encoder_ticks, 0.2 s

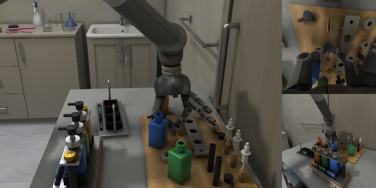R joints -23 54 6 77 -22 51 3, 669 306 46, 8 2 -100, 96 27 8, 5, tips 0 -17 176, 30 124 157, 0 12 178, -30 120 161. Torso joints 833. Camera 748 -539 537, -20 89 -42, 98 22 0
1784,2667,2117,2926,1800,2632,2082,5,0,-17,176,30,124,157,0,12,178,-30,120,161,833

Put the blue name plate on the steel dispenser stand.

1784,2667,2117,2926,1800,2633,2081,0,0,-12,176,30,124,157,0,7,178,-30,124,157,833
